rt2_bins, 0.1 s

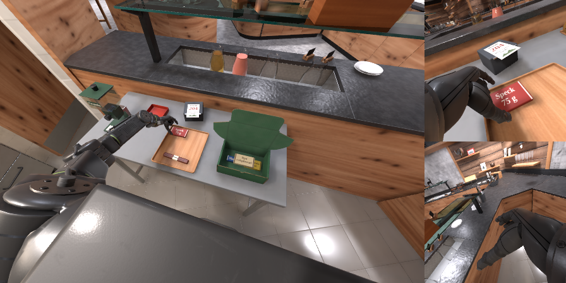R 478 -375 1445, 82 8 -57, 3 -99 -10, 81, tips 13 -10 103, 18 89 104, 3 90 105, -11 90 102, -24 88 86. L 564 398 853, 3 -42 -91, -100 -5 -1, 48, tips 13 2 104, 12 -80 105, 6 -37 62, -8 -33 55, -18 -33 50. Base. Head 17 56. Camera 120 22 1502, 53 17 -83, 30 -95 0

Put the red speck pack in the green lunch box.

0 128 128 128 128 128 128 0 128 128 128 128 128 128 128 128 128 128 128 128 128 128 128 129 123 121 128 128 128 105 128 128 128 128 128 128 128 128 128 128 128 128 128 128 128 128 128 128 128 128
